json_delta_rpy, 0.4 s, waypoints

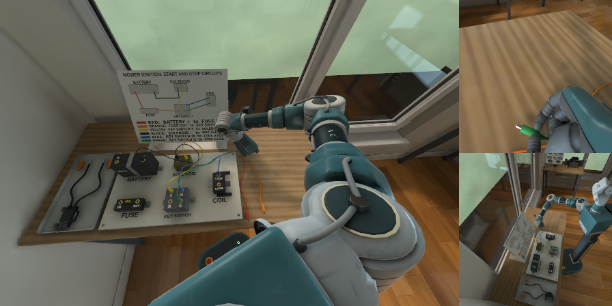R 445 -334 24, 29 -36 -89, -94 -30 -19, 0, tips 17 35 106, 19 57 108, 6 44 64, -10 42 57, -21 40 52. Base. Head -29 57. Camera 115 -38 645, 47 -26 -84, -48 -88 0

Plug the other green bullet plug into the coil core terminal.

{"arm": {"position": {"x": -10.2, "y": 20.2, "z": 42.8}, "rotation": {"roll": 19.1, "pitch": -8.7, "yaw": -3.3}, "thumb": {"thumb_x": 0.2, "thumb_y": 2.5, "thumb_z": -1.1}, "index": {"index_x": 0.2, "index_y": -2.4, "index_z": -1.2}, "middle": {"middle_x": 0.0, "middle_y": 0.3, "middle_z": 2.1}, "ring": {"ring_x": 0.0, "ring_y": 0.5, "ring_z": 1.6}, "little": {"little_x": -0.1, "little_y": 0.8, "little_z": 1.5}}, "base": {"forward": -0.1, "left": 0.1, "turn_left": 0.0}, "head": {"pan": 0.1, "tilt": 0.0}}
